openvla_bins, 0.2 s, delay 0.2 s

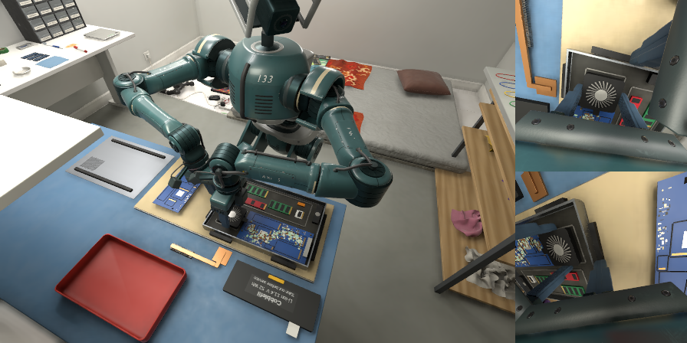R -123 74 757, 29 75 60, -87 -5 49, 0. L -73 118 708, -1 69 73, 39 -67 63, 65. Base. Camera 637, 0 -69 -73

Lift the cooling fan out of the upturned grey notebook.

127 128 128 128 128 128 1 127 127 128 128 128 128 128 128 128 128
